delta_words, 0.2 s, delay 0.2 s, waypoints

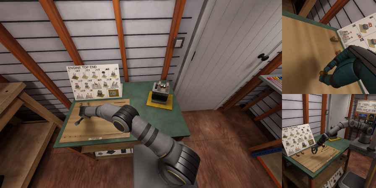R -395 697 374, 0 100 -1, -66 1 75, 2, tips 13 30 104, 13 51 106, 6 38 53. Base. Camera 746, 0 76 65, 100 0 0

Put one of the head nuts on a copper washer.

R left 1 close 2t501510497i502491497m500500500 B501418499
